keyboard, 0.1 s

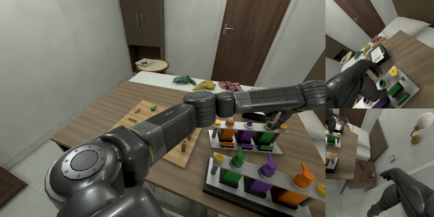R 483 208 -149, 0 100 0, 81 0 59, 96, tips 15 -12 123, 21 106 124, 4 106 125, -13 107 122, -28 104 102. L 447 417 411, -3 100 0, -33 -1 -94, 43, tips 15 -18 124, 24 -76 125, 7 -75 126, -10 -40 66, -21 -39 59. Base. Head 54 37. Camera 1398, -2 62 78, 100 3 0

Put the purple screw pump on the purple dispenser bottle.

L> a9 r18 x1
